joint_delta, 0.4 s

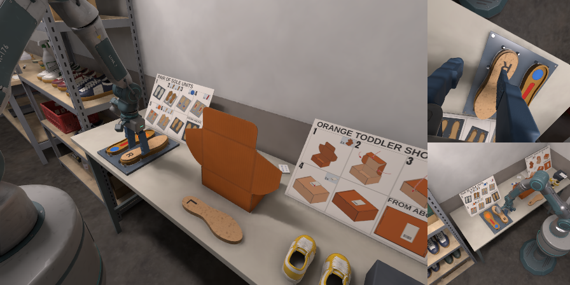R joints -5 42 112 20 26 -2, 535 86 97, 1 15 -99, 19 97 15, 66. Torso joints 303. Base. Camera -56 -511 613, 78 30 -54, 37 -93 1

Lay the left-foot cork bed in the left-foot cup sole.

R628456565473528167500 B500500500
